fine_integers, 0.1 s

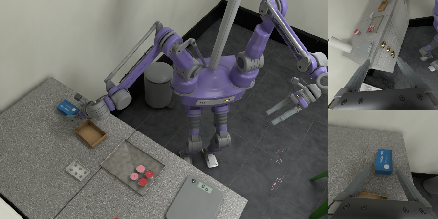R 123 -766 65, -55 -55 -63, -71 71 0, 80. L 402 72 231, 9 -76 -65, -86 27 -43, 80. Camera 1020 -533 1172, -60 14 -79, 17 98 4
12282,-76600,6501,8790,-21165,4163,8000,40242,7230,23088,13349,-22010,10793,8000

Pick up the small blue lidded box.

11838,-76832,5201,8789,-21171,4160,8000,40241,7230,23089,13350,-22010,10793,8000
